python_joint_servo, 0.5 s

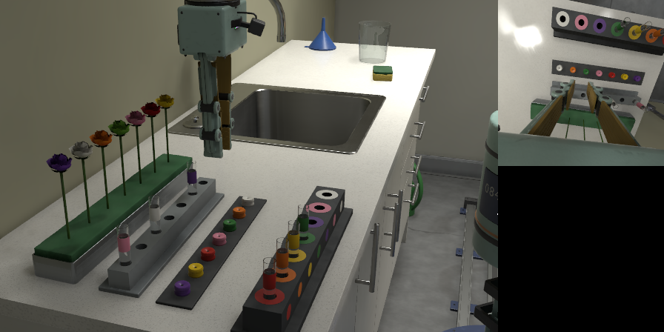R joints -1 36 93 1 52 41, 840 26 170, -1 2 -100, 64 77 1, 34. Torso joints 148. Base. Camera 1194 1057 562, -35 -86 -38, -93 37 0
arm.servo_j([-0.026, 0.626, 1.620, 0.021, 0.903, 0.711])
arm.gripper.move(0.034)
torso.move(0.148)
base.move(0.000, 0.000, 0.000)

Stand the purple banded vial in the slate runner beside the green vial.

arm.servo_j([0.052, 0.679, 1.565, 0.000, 0.896, 0.643])
